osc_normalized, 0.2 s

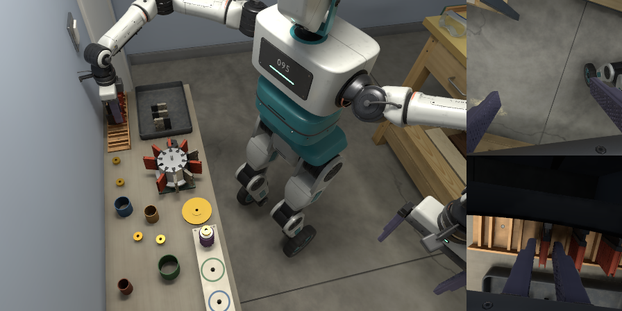R 524 -394 915, 0 0 -100, -42 -91 0, 24. L 275 549 1127, 0 0 -100, 0 -100 0, 128. Base. Camera 739 494 1812, -39 -45 -80, -79 62 4

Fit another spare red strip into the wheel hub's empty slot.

[0.000, 0.000, 0.004, 0.000, 0.000, 0.000, 1.00, 0.000, 0.000, 0.000, 0.000, 0.000, 0.000, -1.00, 0.000, 0.000, 0.000]
